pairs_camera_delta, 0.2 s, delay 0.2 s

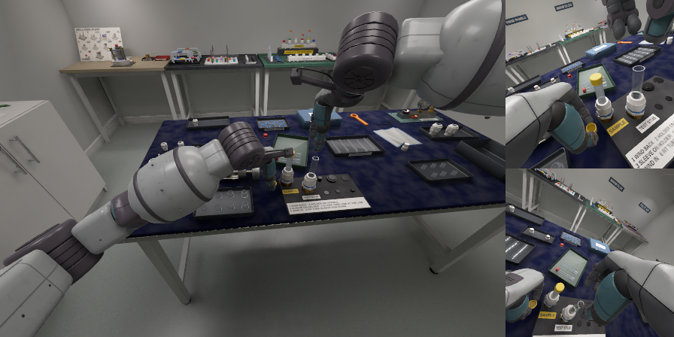R 179 -82 536, 0 76 65, 24 -63 74, 40, tips 21 28 153, 34 88 155, 9 88 154. L 64 41 650, 26 75 60, -10 64 -76, 9, tips 21 -37 153, 23 -77 155, 9 -55 82. Base. Head -1 40. Camera 495, 0 -76 -65

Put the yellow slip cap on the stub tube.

R: grip=+1 thumb thumb_x=+0 thumb_y=+0 thumb_z=+0 index index_x=+0 index_y=+0 index_z=+0 middle middle_x=+0 middle_y=-1 middle_z=+0 | L: position x=-6 y=+12 z=-20 rotation rx=+3.5 ry=+1.4 rz=+17.2 grip=-9 thumb thumb_x=+1 thumb_y=-6 thumb_z=-1 index index_x=+1 index_y=+6 index_z=-2 middle middle_x=+0 middle_y=+0 middle_z=+0 | base forward=+0 left=+0 turn_left=+0.0 | head pan=-0.1 tilt=+0.1
